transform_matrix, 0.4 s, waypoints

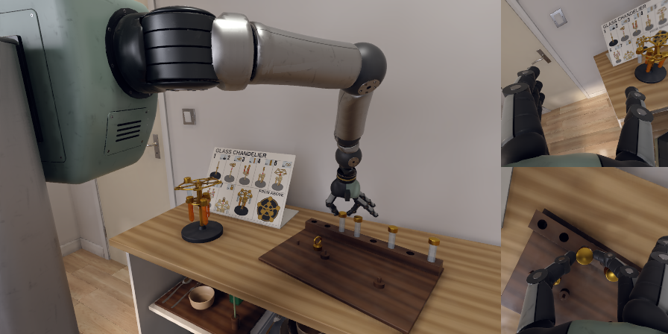R 647 -481 914, 35 3 -94, 15 -99 3, 24, tips 0 -21 145, 23 102 130, 0 20 147, -23 102 130. L 424 410 1217, 89 -24 -38, -40 -81 -43, 126, tips 0 76 145, 23 -74 147, 0 -74 147, -23 -74 147. Base. Camera -352 -468 1345, 92 29 -26, 29 -96 -3
right matrix: 0.925 0.146 0.350 0.647 0.146 -0.989 0.027 -0.481 0.350 0.026 -0.936 0.914; gripper: 0.024; thumb: 0.000 -0.021 0.145; index: 0.023 0.102 0.130; middle: 0.000 0.020 0.147; ring: -0.023 0.102 0.130
left matrix: 0.206 -0.399 0.894 0.424 -0.541 -0.807 -0.236 0.410 0.815 -0.435 -0.382 1.217; gripper: 0.126; thumb: 0.000 0.076 0.145; index: 0.023 -0.074 0.147; middle: 0.000 -0.074 0.147; ring: -0.023 -0.074 0.147
base: 0.000 0.000 0.000

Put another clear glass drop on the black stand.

right matrix: 0.928 0.149 0.342 0.647 0.147 -0.989 0.033 -0.482 0.343 0.019 -0.939 0.927; gripper: 0.008; thumb: 0.000 -0.012 0.141; index: 0.023 0.092 0.138; middle: 0.000 0.005 0.141; ring: -0.023 0.091 0.138
left matrix: 0.205 -0.399 0.894 0.424 -0.541 -0.807 -0.236 0.410 0.816 -0.435 -0.382 1.218
